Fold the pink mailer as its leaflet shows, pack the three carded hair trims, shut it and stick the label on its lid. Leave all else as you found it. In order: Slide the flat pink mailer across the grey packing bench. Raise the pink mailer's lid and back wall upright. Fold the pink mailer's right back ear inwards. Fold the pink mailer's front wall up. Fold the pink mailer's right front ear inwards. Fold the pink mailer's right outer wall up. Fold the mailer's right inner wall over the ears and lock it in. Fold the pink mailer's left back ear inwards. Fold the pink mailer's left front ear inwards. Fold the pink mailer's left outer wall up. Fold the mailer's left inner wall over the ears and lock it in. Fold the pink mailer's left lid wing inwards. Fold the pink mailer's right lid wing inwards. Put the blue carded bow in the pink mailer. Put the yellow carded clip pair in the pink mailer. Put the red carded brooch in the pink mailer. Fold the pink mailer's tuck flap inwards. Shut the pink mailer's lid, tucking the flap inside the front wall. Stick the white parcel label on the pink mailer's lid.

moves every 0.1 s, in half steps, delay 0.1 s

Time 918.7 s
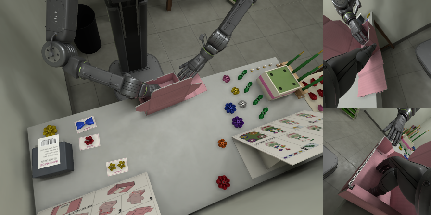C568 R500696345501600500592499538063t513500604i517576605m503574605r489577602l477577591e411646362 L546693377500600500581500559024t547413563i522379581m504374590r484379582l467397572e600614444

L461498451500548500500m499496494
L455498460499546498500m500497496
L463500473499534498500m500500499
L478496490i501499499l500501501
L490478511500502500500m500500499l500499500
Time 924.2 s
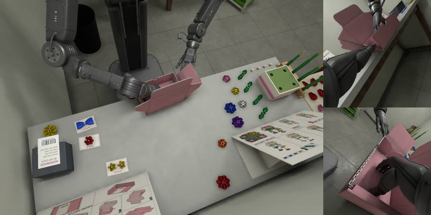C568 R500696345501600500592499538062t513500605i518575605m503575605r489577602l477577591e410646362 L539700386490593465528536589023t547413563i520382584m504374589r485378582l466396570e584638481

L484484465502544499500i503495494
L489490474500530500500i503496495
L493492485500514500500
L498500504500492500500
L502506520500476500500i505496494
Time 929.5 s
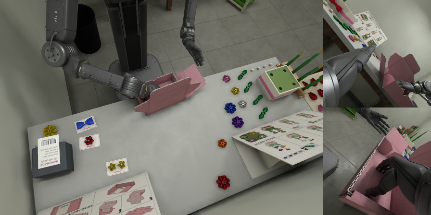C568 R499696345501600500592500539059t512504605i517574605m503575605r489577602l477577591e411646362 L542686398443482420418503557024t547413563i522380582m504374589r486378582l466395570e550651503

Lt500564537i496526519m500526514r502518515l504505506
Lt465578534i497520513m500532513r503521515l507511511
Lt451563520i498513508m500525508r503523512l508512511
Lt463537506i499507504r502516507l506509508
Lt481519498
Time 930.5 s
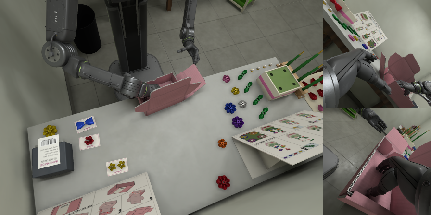C568 R499696345501600500592500539059t512504605i517574605m503575605r489577602l477577591e411646362 L542687396443482420418503557081t513510603i518412604m504411605r489411602l476413586e550653501

L474508418498500497500i500501500m500501500
L472504423495500489500t500499501r500501500
L474496438490500480500
L476488456484500470500
L477482474483500461500t500501500i500499500r500499500
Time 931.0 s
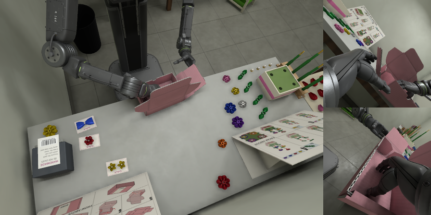C568 R499696345501600500592500539059t512504605i517574605m503575605r489577602l477577591e411646362 L535687379442482420419511557081t513508604i518413605m504412605r489412602l476413586e545663489

L477478481485496455500
L474480483493490453500t500502499i500499500m500499500r500498500l500499499
L472482484498484454500
L470484485503480454500i500499500m500498501
L470484485504480456500t500501500m500499500e438506510
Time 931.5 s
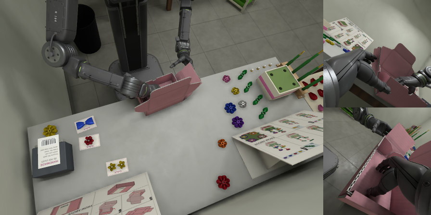C568 R499696345501600500592500539059t512504605i517574605m503575605r489577602l477577591e411646362 L531684376442493419423538552081t513509603i518411604m504412605r489410602l477414587e542665487

L472484482507482454500t500499501i500502501m500501500r500502500l500499499
L478484476510486454500
L483484473514490454500t500495501i501501500m499500500r500503500l499500500
L489486470517494455500t500497501i501502501m500503500r500502500l499499500
L488488472517498455500t500496501i500501500m500501500r500502500
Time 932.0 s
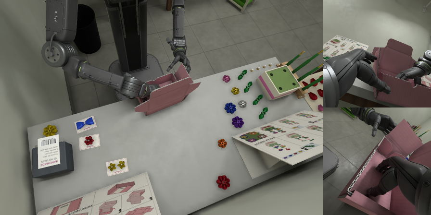C568 R499696345501600500592500539059t512504605i517574605m503575605r489577602l477577591e411646362 L526681371454518413436561546081t513507604i517413605m503412605r489413602l477417588e531666488

L489490478520502455500t500499500i500502500m500503500
L488492484521508457500t500498500i500501500m500501500r500501500
L487494487522512456500t500501500i500501500m500502500r500501500
L488494488523514458500t499500500i500501500m500502500r500501500l500501500
L487496489523514458500i500502500r500501500
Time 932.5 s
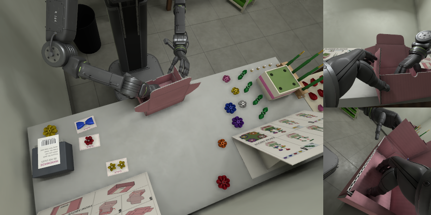C568 R499696345501600500592500539059t512504605i517574605m503575605r489577602l477577591e411646362 L524680367461541418456571556078t513505604i517415605m503414605r489415602l476415587e534665488

L487496489524514459500t500497500r500501500l500501501
L486500488526514461500t500492501i501504501m500502500r500501500
L486502488529516463500t501488501i501507501m500503500r500502500
L486506488532516464500t500501499i502501500m500501500r500501500
L485506490534516468500t500505499
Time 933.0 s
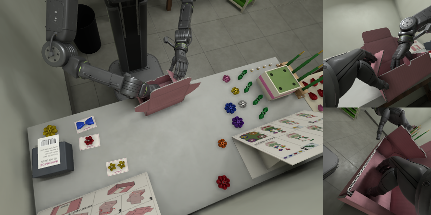C568 R499696345501600500592499539059t512504605i517574605m503575605r489577602l477577591e411646362 L521680366469565431483568571069t513499605i516418605m503417605r490416602l476416588e546664485

L483510492535516469500i502498500
L482512494540516473500t500505500i502497500m500498500r500499500l500499500
L482516497543512479500
L483518499546512484500t500503500i501497500m500497500r500497500l500498499
L485520502546514486500
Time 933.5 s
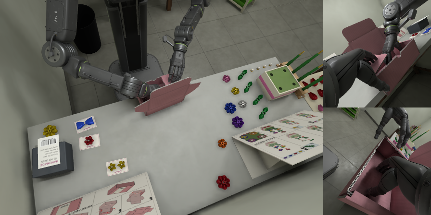C568 R499696345501600500592500539059t512504605i517574605m503575605r489577602l477577591e411646362 L519683365478586454504548587078t513505605i518415605m503415605r490416602l476416588e561662473

L492518502538522486500t500503499i499497500m501497501r500496500l500497498
L505512501528532488500i499499500
L513508499516542488500r500499501
L520506495510546489500m500501500
L521506492505548490500r500502501
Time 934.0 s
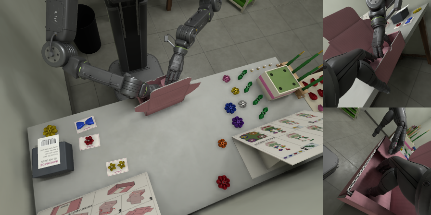C568 R499696345501600500592500539059t512504605i517574605m503575605r489577602l477577591e411646362 L518686367483596480527524593081t512509604i518413605m504411606r490410602l477416588e575655458

L522508489502548492500m499502499r500503501
L519508486500548493500t500497501i500501500m499500500r500504500l500498499
L518508484500548496500t500498501i500502501m500503500r500504500
L517508482501546497500t500497501i500503500m500501500r500501500l500501501
L515510482500544500500t500490502i500503501m500503500r499502501l500503501
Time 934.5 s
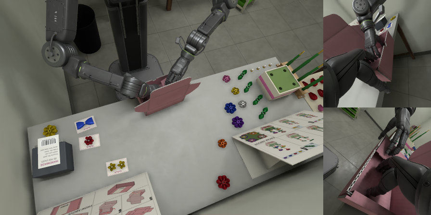C568 R499696345501600500592500539059t512504605i517574605m503576605r489577602l477577591e411646362 L522688365483598486556521580081t512507604i518414605m503412605r490412602l477415587e584647451

L512510481501542502500i500503501r499502501
L512510481501542502500t500491501m500503501l500502501
L508508483501536502500r500501500
Lr500501500
Li500502500
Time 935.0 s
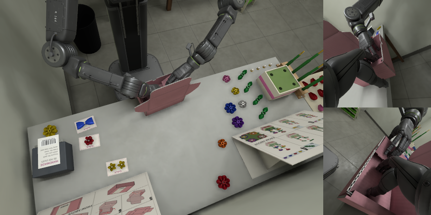C568 R499696345501600500592500539059t512504605i517574605m503576605r489577602l477577591e411646362 L525689362480598492578521559069t513496606i518417606m504415605r490414602l477418589e587642442

Lr500501500
Lt500499500m500502500
Lr500501500l500501500
Li499502501
L499502498500500500500t500499500m499502500r500501500
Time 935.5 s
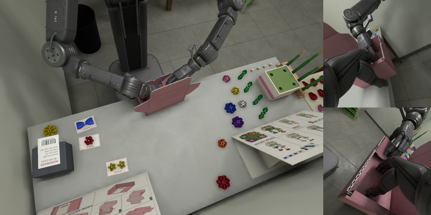C568 R499696345501600500592500539059t512504605i517574605m503576605r489577602l477577591e411646362 L525689362479597493580521556067t513495606i518417606m504415605r490415602l477420589e587642441

L498502497497506502500
L498502492494512506500r500501500
L498500489492516507500i500502500m500502500r500501500
L497500488491516508500r500501500
L497500488491516508500r500501500
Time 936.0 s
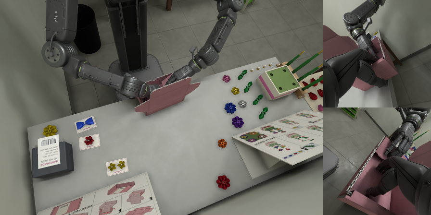C568 R499696345501600500592500539059t512504605i517574605m503575605r489577602l477577591e411646362 L525689361475597491583526549065t513495606i518418606m503417605r490416602l477420589e586643440

L497502488491516508500t500499499i500502500r500501500l500501501
L498502489491518508500m500501500r500501500
L497502490491518508500i500502500r500501500
L497500490492516507500t500497500i500504500m500503500r500501500l500503501
L497502490495512503500i500504500m500504500r500501500l500503501
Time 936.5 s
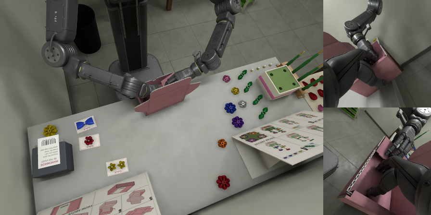C568 R499696345501600500592500539059t512504605i517574605m503575605r489577602l477577591e411646362 L524689358468594488587534537062t513493605i518420606m503418605r490417602l477421590e583645438

L498502492497510499500t500496500i500504500r500501500l500503501
L499504494499506494500i499504500m500503500r500501500l500502501
L501504497501504490500t500497499i499504500m500502500r500501500l500502501
L502506499504502488500t500497499i499505500m500503500r500501500l500503501
L500506500505500485500t500496500i500505500m500504500r500502500l500504500
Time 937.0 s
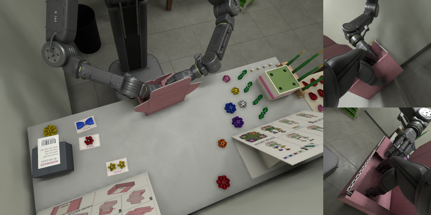C568 R499696345501600500592500539059t512504605i517574605m503576605r489577602l477577591e411646362 L524690357470595489590532531053t513488604i518423606m504423605r490418602l477425592e582645435

L500506500505500485500t500496500i500506500m500504500l500504500e508484486
L500506500505500485500i500506500m500504500
L503506501505500485500t500496500i499506500r500502500l500502500
L503506501507500484500t500496499i499506500m500504500l500502500
L503506501506500482500t500496499i499506500l500503500
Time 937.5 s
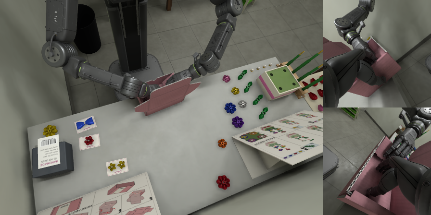C568 R499696345501600500592500539059t512504605i517574605m503576605r489577602l477577591e411646362 L525691357480598493592521532045t513484605i518427606m504427605r490421602l477430592e583642432

L503504501506500482500i500507500m500504500r500502500l500503500
L503504501505500485500t500497500m500504500
L503504501505500485500i500506500l500502500
L503504501504500488500t500497500i500506500m500503500r500502500l500502500
L501504502504500488500i499506499m500503499l500503500
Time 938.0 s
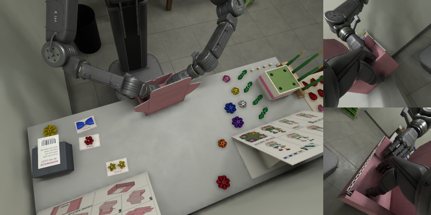C568 R499696345501600500592500539059t512504605i517574605m503576605r489577602l477577591e411646362 L525692358491600497594509532036t513480604i518431606m504432605r490423602l477434592e584641430

L503504501t500497499i499506499m500504499l500503500
L503502501501500495500i500506499r500501500l500503500
Lt500498500i500505500m500503500r500501500
L500500500t500498500i500505500
Lr500501500l500501500
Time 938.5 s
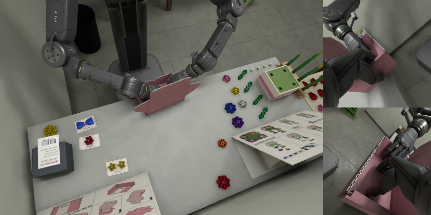C568 R499696345501600500592500539059t512504605i517574605m503576605r489577602l477577591e411646362 L526693358495600498594505532030t513477603i518434605m504435605r490425602l477437592e584640429

R500500500500500500500 Lt500498500i500505500m500502500r500501500l500502500
Lt500496499i500506499m500503500r500502500
Lt500495499i500507499l500502500
Rt500499500 Lt500493499m500503500
Lt501492498i499506499r500502500
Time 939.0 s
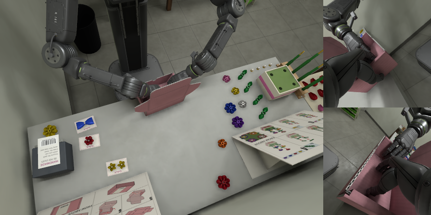C568 R500696345500600500592500539059t513504605i517575605m503576605r489577602l477577591e411646361 L526693358495600498594505532026t513476603i518437605m504438605r490427602l477440592e584640429

Lt501490497i499507499m500503499l500501500
Lt501489497i499508499m500504499r500502500l500502500
Lt501488497i500508499m500504499r500502500
L499498505501500497500t501487497i500508499r500502500
L501498509502500496500t501486495i500509498m500503499r500503500l500502500
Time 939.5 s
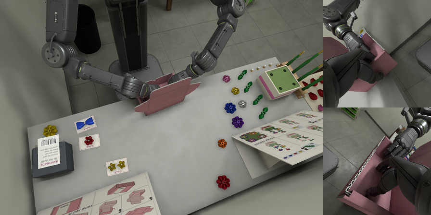C568 R500696345500600500592500539060t513503605i517576605m503576605r489577602l477577591e411646362 L526693358495600498594505532021t513474604i518440605m504440604r490429602l476442592e584640429

L501498509503500493500t501484495i500510498m500504500
L502500508t501484494i500511497m500505499r500503500
L503500505501500495500t501484494i500512497m500506499r500503500
L505502504t501482493i500514497m500507498l501501500
L505500504500500500500r500503500
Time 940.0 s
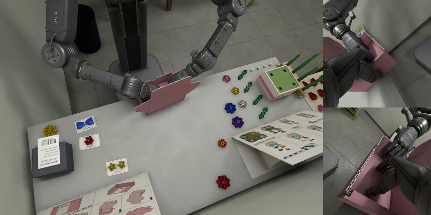C568 R500696345500600500592500539059t513504605i517576605m503576605r489577602l477577591e411646362 L527693359498600499595502533020t513472603i518439605m504440605r490433602l476443592e584640429

L504500502499500505500t502480492i499515496r500503500
L502500503496500509500
L501500502496500512500t502478491i499516496m500508498r500503500
L501498502496500512500t502477490i500517496r500503500l500501500
L501498502496500512500t502476489i500517495m500509497r500504500
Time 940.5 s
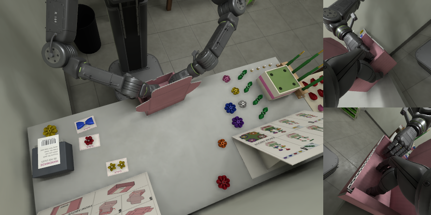C568 R500696345500600500592500539060t513504605i517576605m503576605r489577602l477577591e411646362 L527693359493600497594507533019t513471603i517440605m503441605r490437602l477444592e585640431

L501498502496500512500t502475488i500518495m500510497r500504499
L501498502496500512500t503474487i499519494r500504499l500501500
L501498502494500513500
L501498502495500515500t503473486i499520493m501510496r500503500l500501500
L499496503495500515500
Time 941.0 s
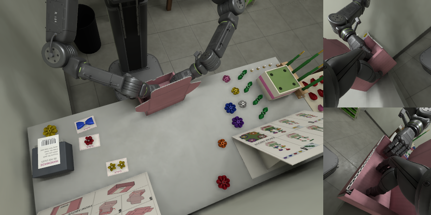C568 R500696345501600500592499539059t513503605i517575605m503575605r489577602l477577591e411646362 L528693360483598494593518532010t513467602i517445605m503445604r490443601l477446592e585642435

L500496500496500512500t504474486i500518494m501508497r500502500l500501500
Rt500499500i501504500m500501501 L498496501496500509500t504476486m500506498r500503500l500502500
Rm500502501 Lt504475486i499516494m500507498
Ri501505500 L496496500t504474485i498518493m500508498r500503500l500502500
Ri500504500 Lt504472483i498519492m500509497r500503499l500502500
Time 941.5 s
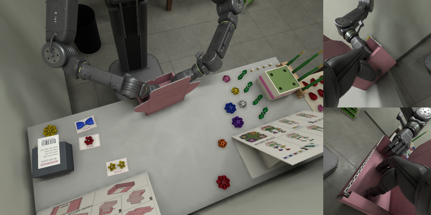C568 R500696345501600500592499539061t513502605i518577605m503575605r489577602l477577591e410646362 L528693359477597492592524532004t513464601i518448605m504448604r490447601l477447592e585643436

Ri500501500m500503501 Lt505471482i499520492r500503499l500503499
Ri500499500 Lt505470481i500521491m500510496r500503499
Ri500498500m500504501 L496496500501502495500
L496494500506502482500
R497490502t500497500i500502500m501508501r500503500l500503499 L493492500510500470500
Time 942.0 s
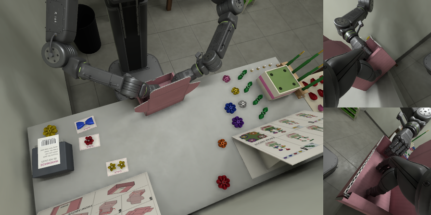C568 R500696345501600500592499539061t513502605i518577605m503575605r489577602l477577591e410646362 L528693360480598493593521531003t512464602i513449604m503449604r490449600l476449591e585642435

R497468502m501509501 L492492498513500464500
R502454492m501509500l500503499 L498492485511498468500
R514462468500504500500m500501500 L515494463507498477500
R522480447500508500500m499497499 L526496440
R528494434500512500500 L537498426
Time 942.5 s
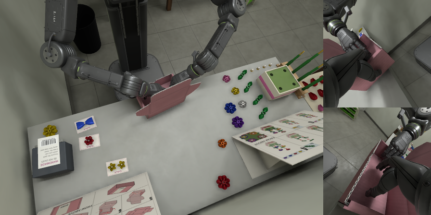C568 R501690342501600500593499538069t513499605i518579605m504583606r489580602l477580590e411644360 L528691356499600500595501532003t512464602i513449604m503449604r490450600l477450591e584639428

R529496429500512500500 L537500422
R527498430500512500500m500499500 L536498420
R523498442 L530498433t503481491i503513495m500505498r500501500
R515498463498506501500 L519498458t500498500i500501500m500501500r500501500
Lt500501500i499499500m500499500r500499500l500499500
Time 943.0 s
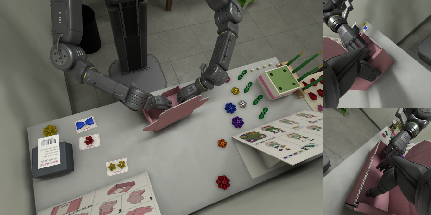C568 R506690328500600501595499531068t512499605i518579605m503580605r489580602l477581590e421642357 L536692340500600500595500532004t512465602i514449604m503449604r490450600l477450591e578638417

Lt500501499i499498500m500498500r500498500l500498500
Lt500501499i499498500m500497500r500497500l500497500
R499498503499500498500 Lt500501499i499497500m500497500r500496500l500496500
L498498501t500508501i500495500m500495500r500494501l500493500
Lt501510501i503496500m501497500l500493501
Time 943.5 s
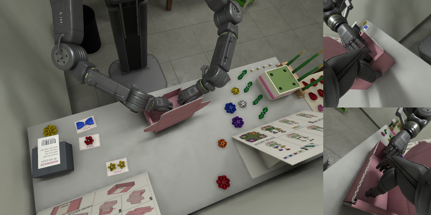C568 R507690327500600500595500530068t512499605i518579605m503580605r489580602l477581590e422641356 L537691339500600500594500533011t512469602i513445605m503446604r490446600l477447591e578638415

Lt501509502i503498501m501498501
hold
L498488501i502500500m500499501r499500501
L498466501e510482494
L501442502
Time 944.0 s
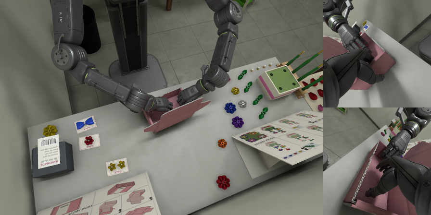C568 R507690327501600500595499530068t512499605i518579605m503580605r489580602l477581590e422641356 L537691339500600500595500533024t513478604i516442605m504443605r490442602l477440592e578638415

L502430503i501500500
L506436506
L510450505
L515470505r500499500
L515492505
